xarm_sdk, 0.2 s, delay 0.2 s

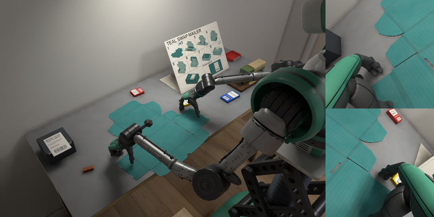R 513 53 24, -15 -2 -99, 98 13 -15, 92, tips 15 -7 124, 24 100 125, 6 101 125, -9 40 66, -21 39 60. L 473 466 22, -14 -2 -99, -98 -13 15, 63, tips 15 -8 125, 24 -86 126, 6 -86 125, -10 -40 66, -21 -39 60. Base. Camera -189 801 919, 59 -48 -65, -63 -78 0
right.set_servo_cartesian([512.7, 53.2, 23.9, -171.3, 0.0, 97.6])
right.set_gripper_position(816)
right.move_thumb(15.4, -6.7, 124.2)
right.move_index(23.9, 100.4, 125.4)
right.move_middle(5.8, 100.5, 125.3)
right.move_ring(-9.5, 40.5, 66.1)
right.move_little(-21.1, 38.8, 59.7)
left.set_servo_cartesian([473.2, 465.6, 21.8, 171.6, 0.0, -82.4])
left.set_gripper_position(554)
left.move_thumb(15.3, -8.3, 124.6)
left.move_index(23.7, -85.6, 125.6)
left.move_middle(5.8, -86.1, 125.3)
left.move_ring(-9.6, -40.3, 65.9)
left.move_little(-21.2, -39.1, 59.7)
base.move(0.0, 0.0, 0.0)

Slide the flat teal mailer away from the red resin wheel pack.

right.set_servo_cartesian([512.4, 54.0, 19.1, -171.3, 0.0, 97.6])
right.move_thumb(15.3, -6.1, 124.6)
right.move_index(23.9, 100.4, 125.3)
right.move_middle(5.9, 100.3, 125.3)
right.move_ring(-9.5, 40.5, 65.9)
right.move_little(-21.0, 38.8, 59.7)
left.set_servo_cartesian([473.0, 465.0, 16.8, 171.6, 0.0, -82.4])
left.set_gripper_position(555)
left.move_thumb(15.4, -8.0, 124.6)
left.move_index(23.7, -85.8, 125.6)
left.move_middle(5.8, -86.3, 125.3)
left.move_little(-21.0, -39.1, 59.8)
